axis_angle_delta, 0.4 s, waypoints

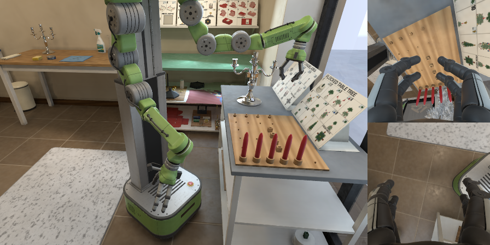R 340 -328 665, -20 -34 -92, -75 66 -8, 126, tips 18 -74 147, 18 74 147, -18 74 147, -18 -74 147. L 528 468 1007, -6 -13 -99, 98 20 -9, 31, tips 19 24 146, 18 -23 147, -18 -24 147, -18 24 146. Base. Camera 850 -750 1379, -57 66 -49, 76 65 -1

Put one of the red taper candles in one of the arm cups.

right position: 0.0 0.0 0.0; rotation: 1.00 -0.05 -0.06 0.1; thumb: 0.0 0.0 0.0; index: 0.0 0.0 0.0; middle: 0.0 0.0 0.0; ring: 0.0 0.0 0.0
left position: 1.2 -14.8 -3.0; rotation: -0.37 -0.05 -0.93 11.8; gripper: 3.1; index: 0.0 0.0 0.0; middle: 0.0 0.0 0.0; ring: 0.0 0.0 0.0
base: 0.0 0.0 0.0
